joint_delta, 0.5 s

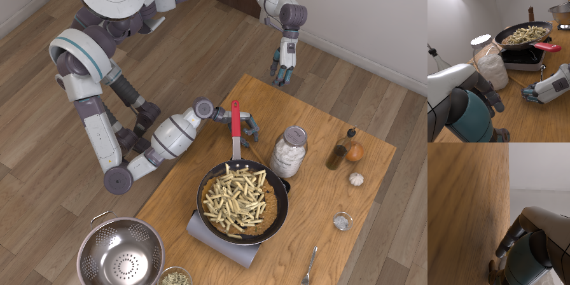R joints 78 29 -53 121 8 -70 -16, 779 -4 18, 79 -31 -53, 41 91 8, 13, tips 20 34 153, 23 81 155, 9 55 93. L joints 128 59 -82 98 113 -64 -5, 748 216 189, -15 -22 -96, -69 72 -6, 31, tips 21 -32 153, 30 -83 154, 6 -84 154. Torso joints 354. Camera 1063 -869 1479, -24 45 -86, 85 52 4

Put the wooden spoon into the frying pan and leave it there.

R509480491483483487510495t502504499i500500500m500500500 L500500500500500500500499t500500500i500500500m500500500
